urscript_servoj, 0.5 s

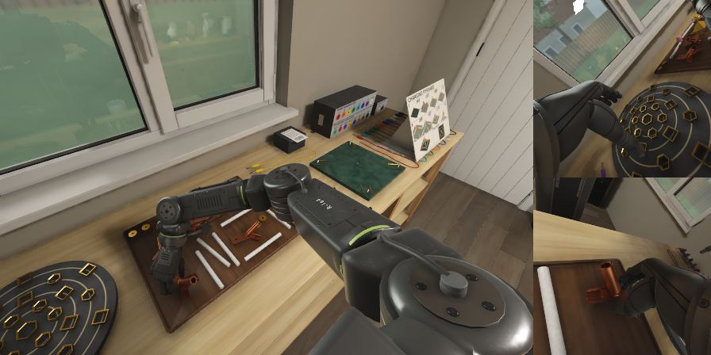R joints 70 24 -96 68 117 -69 -95, 489 -62 42, 0 0 -100, -60 80 0, 22, tips 13 21 105, 20 55 106, 5 56 105, -8 34 49, -18 33 44. L joints 100 80 -123 117 37 -16 49, 510 290 173, 31 -15 -94, -85 40 -34, 81, tips 13 10 103, 18 -89 104, 3 -90 105, -11 -90 102, -24 -88 86. Torso joints 743. Base. Head -40 40. Camera 119 -53 643, 59 -49 -64, -64 -77 0
servoj([1.2281, 0.4258, -1.6707, 1.1803, 2.0506, -1.1990, -1.6569]) # right
rq_move(185) # right
set_thumb([0.013, 0.021, 0.105]) # right
set_index([0.020, 0.055, 0.106]) # right
set_middle([0.005, 0.056, 0.105]) # right
set_ring([-0.008, 0.034, 0.049]) # right
set_little([-0.018, 0.033, 0.044]) # right
servoj([1.7435, 1.4015, -2.1549, 2.0445, 0.6464, -0.2789, 0.8614]) # left
rq_move(0) # left
set_thumb([0.013, 0.010, 0.103]) # left
set_index([0.018, -0.089, 0.104]) # left
set_middle([0.003, -0.090, 0.105]) # left
set_ring([-0.011, -0.090, 0.102]) # left
set_little([-0.024, -0.088, 0.086]) # left
set_torso([0.743])
set_base([0.000, 0.000, 0.0000])
set_head([-0.6980, 0.6964])

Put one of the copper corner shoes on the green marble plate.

servoj([1.2450, 0.4845, -1.6559, 1.2255, 2.0596, -1.1868, -1.6027]) # right
rq_move(232) # right
set_thumb([0.016, 0.051, 0.092]) # right
set_index([0.018, 0.039, 0.100]) # right
set_middle([0.004, 0.042, 0.099]) # right
set_ring([-0.008, 0.035, 0.048]) # right
set_little([-0.018, 0.034, 0.044]) # right
servoj([1.7424, 1.4022, -2.1540, 2.0456, 0.6441, -0.2794, 0.8629]) # left
set_base([0.000, 0.000, -0.0001])
